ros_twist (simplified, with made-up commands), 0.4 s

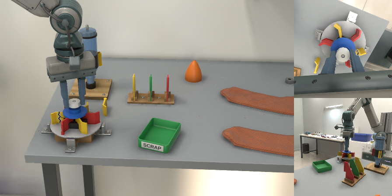R 497 -93 95, 0 0 -100, -90 -43 0, 30. Camera 751 -1093 678, -6 87 -49, 100 7 0

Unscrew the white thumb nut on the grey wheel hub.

twist: {linear: {x: 0.000, y: -0.001, z: 0.000}, angular: {x: 0.01, y: 0.01, z: 0.81}}
gripper: {position: 0.043}
